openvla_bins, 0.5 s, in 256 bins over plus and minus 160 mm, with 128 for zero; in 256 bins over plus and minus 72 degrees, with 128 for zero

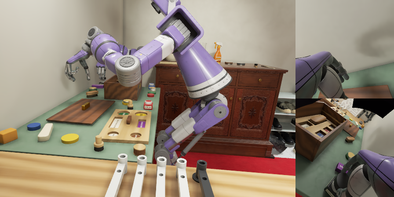R -328 -156 1438, -3 96 26, -7 26 -96, 36, tips 14 22 124, 24 73 125, 6 73 125, -10 42 56. L -342 -98 951, -2 96 29, 96 -6 27, 53, tips 15 5 124, 21 -62 126, 4 -63 125, -10 -41 66. Base. Camera 1072, 4 -96 -27

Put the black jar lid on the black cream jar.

128 136 132 127 128 129 55 128 128 128 128 128 128 128 128 128 128 128 128 128 128 128 128 128 128 140 128 128 128 128 128 128 128 128 128 128 128 128 128 128 128
